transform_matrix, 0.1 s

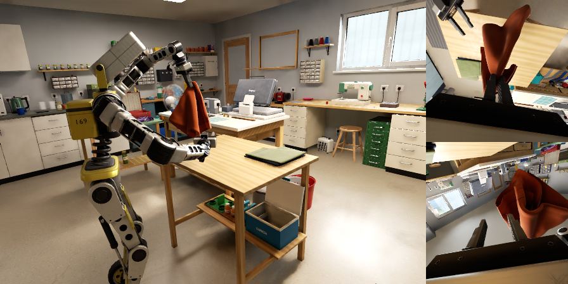R 519 -74 225, 48 86 15, -87 49 0, 45. L 483 83 481, 33 8 -94, -23 97 0, 7. Base. Camera 86 -1297 549, 34 90 -27, 93 -36 -5
right matrix: 0.077 -0.872 0.483 0.519 0.127 0.489 0.863 -0.074 -0.989 -0.005 0.148 0.225; gripper: 0.045
left matrix: -0.916 -0.227 0.331 0.483 -0.214 0.974 0.076 0.083 -0.340 -0.001 -0.941 0.481; gripper: 0.007
base: 0.000 0.000 0.000

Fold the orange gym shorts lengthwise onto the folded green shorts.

right matrix: 0.077 -0.873 0.482 0.525 0.128 0.489 0.863 -0.059 -0.989 -0.005 0.149 0.229
left matrix: -0.917 -0.223 0.332 0.483 -0.210 0.975 0.075 0.083 -0.341 -0.001 -0.940 0.482; gripper: 0.006
